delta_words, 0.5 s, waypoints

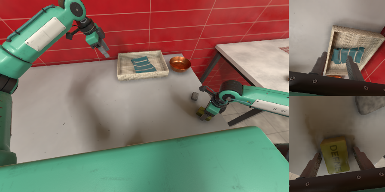R 351 531 253, 0 100 0, 65 0 76, 75. L -208 308 519, 27 94 19, -17 -15 97, 45. Base. Head -9 54. Camera 550, 0 82 58, 100 0 0

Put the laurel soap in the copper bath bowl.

R right 0 tipaway 0 close 6 L right 0 tipaway 0 B500500500 E505499
